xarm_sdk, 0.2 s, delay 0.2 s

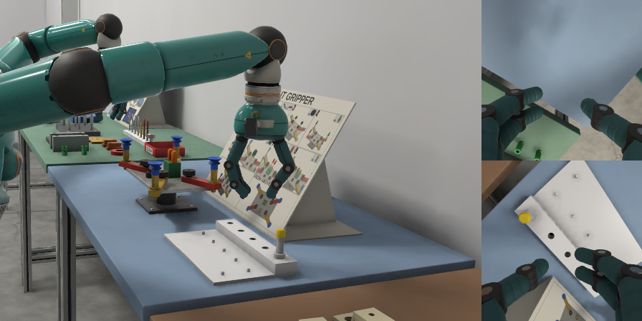R 580 -408 974, 1 2 -100, -88 48 0, 28, tips 0 -23 145, 12 22 146, -12 22 146. L 392 335 1005, 0 0 -100, -78 -63 0, 41, tips 0 30 145, 12 -29 146, -12 -29 146. Base. Camera 250 -1367 1217, 29 94 -19, 96 -29 5
right.set_servo_cartesian([580.2, -408.1, 974.4, 180.0, 1.5, -118.6])
right.set_gripper_position(190)
right.move_thumb(0.0, -23.2, 145.2)
right.move_index(11.5, 22.2, 146.5)
right.move_middle(-11.5, 22.1, 146.5)
left.set_servo_cartesian([391.7, 334.7, 1005.3, 179.9, 0.2, -51.1])
left.set_gripper_position(279)
left.move_thumb(0.0, 29.8, 145.3)
left.move_index(11.5, -28.8, 146.2)
left.move_middle(-11.5, -28.5, 146.4)
base.move(0.0, 0.0, 0.0)

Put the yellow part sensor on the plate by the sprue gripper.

right.set_servo_cartesian([601.3, -473.0, 956.6, 180.1, 0.7, -128.8])
right.set_gripper_position(189)
right.move_index(11.5, 22.1, 146.5)
right.move_middle(-11.5, 22.0, 146.5)
left.set_servo_cartesian([391.8, 334.6, 1004.8, 179.9, 0.2, -51.2])
left.set_gripper_position(278)
left.move_thumb(0.0, 29.3, 145.8)
left.move_index(11.5, -29.0, 146.2)
left.move_middle(-11.5, -27.9, 146.7)
